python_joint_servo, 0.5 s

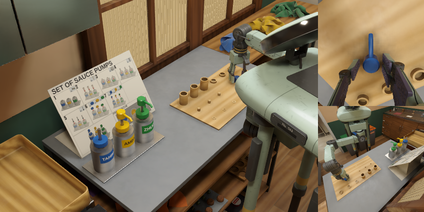R joints 78 98 -82 90 -82 98 -152, 690 -292 32, 0 0 -100, 25 97 0, 49. Torso joints 609. Base. Camera -474 836 1042, 69 -40 -60, -51 -86 -3
arm.servo_j([1.353, 1.707, -1.424, 1.569, -1.435, 1.718, -2.651])
arm.gripper.move(0.049)
torso.move(0.609)
base.move(0.000, 0.000, 0.000)

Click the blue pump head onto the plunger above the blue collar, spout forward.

arm.servo_j([1.355, 1.706, -1.422, 1.570, -1.433, 1.717, -2.652])
arm.gripper.move(0.023)
